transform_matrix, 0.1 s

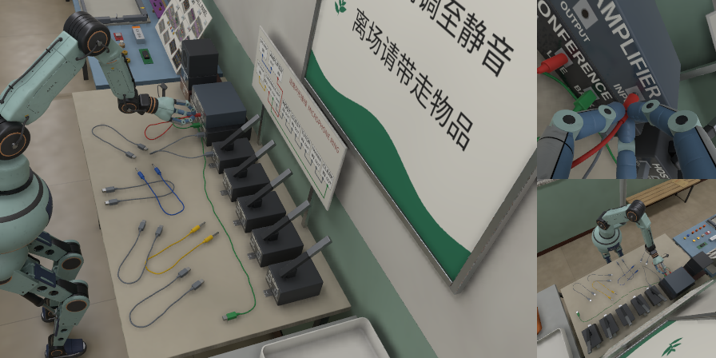R 592 221 106, 92 0 -40, 20 -87 46, 4, tips 0 -11 146, 9 5 145, -8 5 146. Base. Camera 128 -1348 1358, 34 64 -69, 93 -36 13
matrix: 0.347 0.202 0.916 0.592 0.501 -0.865 0.001 0.221 0.793 0.459 -0.402 0.106; gripper: 0.004; thumb: 0.000 -0.011 0.146; index: 0.009 0.005 0.145; middle: -0.008 0.005 0.146
base: 0.000 0.000 0.000

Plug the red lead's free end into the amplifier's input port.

matrix: 0.346 0.202 0.916 0.604 0.500 -0.866 0.003 0.222 0.794 0.457 -0.401 0.106; gripper: 0.002; thumb: 0.000 0.005 0.138; index: -0.009 -0.005 0.133; middle: 0.011 -0.006 0.133
